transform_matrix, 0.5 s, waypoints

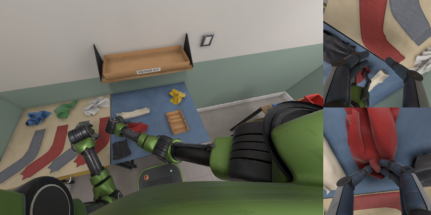R 495 193 806, 0 0 -100, -100 9 0, 12, tips 0 -16 144, 12 13 146, -12 14 146. L 453 353 922, 14 0 -99, 83 55 12, 36, tips 0 27 145, 12 -26 147, -12 -26 147. Base. Camera 100 -14 1669, 51 -12 -85, -23 -97 0
right matrix: -0.095 -0.996 0.004 0.495 -0.996 0.095 -0.001 0.193 0.000 -0.004 -1.000 0.806; gripper: 0.012; thumb: 0.000 -0.016 0.144; index: 0.012 0.013 0.146; middle: -0.012 0.014 0.146
left matrix: -0.545 0.826 0.145 0.453 0.835 0.551 -0.003 0.353 -0.082 0.119 -0.989 0.922; gripper: 0.036; thumb: 0.000 0.027 0.145; index: 0.012 -0.026 0.147; middle: -0.012 -0.026 0.147
base: 0.000 0.000 0.000

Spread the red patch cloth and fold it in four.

right matrix: -0.094 -0.996 0.004 0.495 -0.996 0.094 -0.001 0.194 0.001 -0.004 -1.000 0.812; gripper: 0.031; thumb: 0.000 -0.024 0.145; index: 0.012 0.024 0.147; middle: -0.012 0.024 0.146
left matrix: -0.534 0.834 0.138 0.454 0.842 0.539 -0.001 0.354 -0.075 0.116 -0.990 0.923; gripper: 0.037
base: 0.000 -0.001 0.000
